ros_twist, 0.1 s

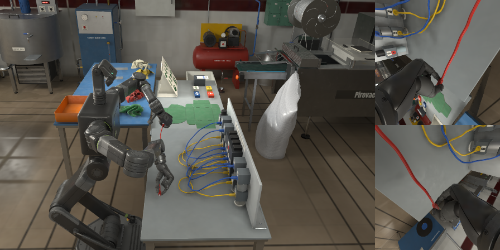R 320 -322 112, -36 -69 -63, 88 -3 -47, 1, tips 14 37 124, 16 61 125, 7 45 62, -10 43 55, -22 42 50. L 326 357 113, -20 69 -70, -86 21 46, 3, tips 16 -34 124, 17 -59 126, 7 -45 62, -11 -43 56, -22 -43 50. Base. Camera 369 -1594 1181, 5 88 -48, 100 -5 3

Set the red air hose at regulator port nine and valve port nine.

right_twist: {linear: {x: -0.019, y: -0.003, z: 0.005}, angular: {x: 0.00, y: 0.00, z: 0.00}}
right_gripper: {position: 0.001}
right_thumb: {thumb_x: 0.000, thumb_y: 0.000, thumb_z: 0.000}
right_index: {index_x: 0.000, index_y: 0.000, index_z: 0.000}
right_middle: {middle_x: 0.000, middle_y: 0.000, middle_z: 0.000}
right_ring: {ring_x: 0.000, ring_y: 0.000, ring_z: 0.000}
right_little: {little_x: 0.000, little_y: 0.000, little_z: 0.000}
left_twist: {linear: {x: -0.022, y: -0.004, z: 0.009}, angular: {x: 0.00, y: -0.02, z: 0.00}}
left_gripper: {position: 0.000}
left_thumb: {thumb_x: 0.000, thumb_y: 0.000, thumb_z: 0.000}
left_index: {index_x: 0.000, index_y: 0.000, index_z: 0.000}
left_middle: {middle_x: 0.000, middle_y: 0.000, middle_z: 0.000}
left_ring: {ring_x: 0.000, ring_y: 0.000, ring_z: 0.000}
left_little: {little_x: 0.000, little_y: 0.000, little_z: 0.000}
cmd_vel: {linear: {x: 0.051, y: 0.010}, angular: {z: 0.00}}
